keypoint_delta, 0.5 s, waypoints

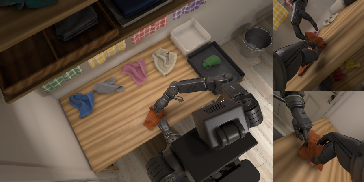R 36 1411 420, -5 100 -4, -77 -6 -64, 48, tips 13 9 104, 17 69 105, 4 70 105, -10 70 102, -23 72 91. L 45 1483 333, -14 93 34, 36 37 -85, 0, tips 28 -66 80, 24 -92 102, 5 -33 54, -8 -31 50, -18 -31 46. Base. Camera 2288, -9 93 36, 100 10 0

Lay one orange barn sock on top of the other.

R532554526434503446442459454t500500500i500500500m500500499r500500500l500500500 L500500500t500500501i501500499m500500500r500500500l500500501 B500500500
